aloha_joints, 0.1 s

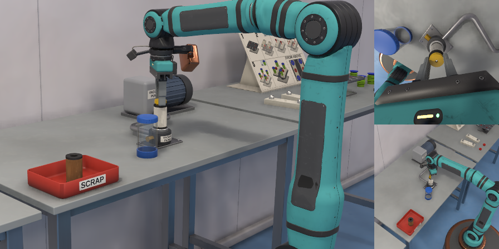R joints -7 -6 105 0 81 121, 590 65 134, 0 0 -100, 91 -41 0, 32. Camera -866 1120 530, 76 -60 -25, -62 -79 2
[-0.125, -0.107, 1.826, -0.005, 1.417, 2.115, 0.29]

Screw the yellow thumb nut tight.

[-0.126, -0.106, 1.826, -0.005, 1.418, 2.170, 0.22]
